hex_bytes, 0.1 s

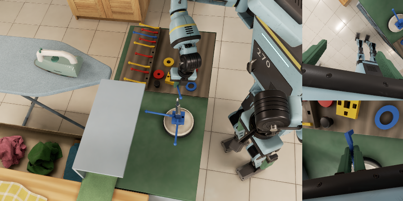R 5 1211 769, -28 96 7, 96 28 8, 7. L 200 804 302, 0 100 0, -37 0 93, 110. Base. Camera 1323, -8 87 49, 100 10 0

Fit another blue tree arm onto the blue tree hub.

73C82A7CB831781635FF8800800800800800800000800800800
